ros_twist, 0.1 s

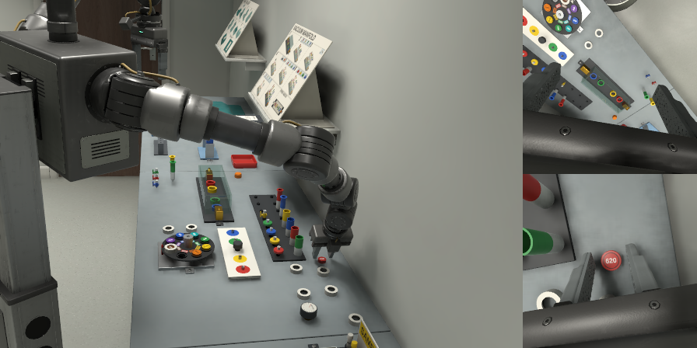R 598 -408 27, 25 37 -90, 83 -56 0, 38. L 313 52 503, 0 0 -100, 0 100 0, 110. Base. Camera -480 -1149 808, 67 63 -39, 70 -71 7

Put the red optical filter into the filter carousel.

right_twist: {linear: {x: -0.002, y: 0.001, z: -0.013}, angular: {x: 0.00, y: 0.00, z: 0.00}}
right_gripper: {position: 0.038}
left_twist: {linear: {x: 0.000, y: 0.000, z: 0.000}, angular: {x: 0.00, y: 0.00, z: 0.00}}
left_gripper: {position: 0.110}
cmd_vel: {linear: {x: 0.000, y: 0.000}, angular: {z: 0.00}}
